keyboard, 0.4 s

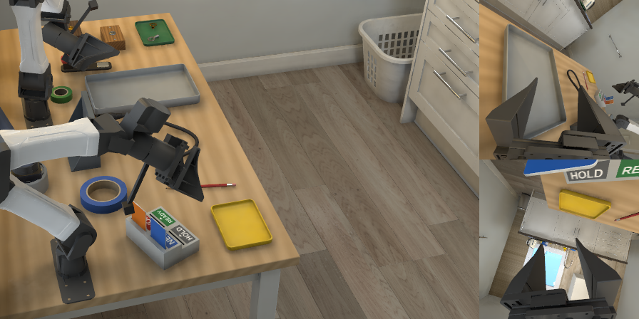R -40 1126 1310, 82 56 11, -41 43 81, 58. L -294 1154 1947, 89 32 -32, -7 -60 -79, 75. Camera 1283, 3 62 79, 100 -5 0

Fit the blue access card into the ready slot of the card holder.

R> a28 r4 s15 i9 e24 j7 x10
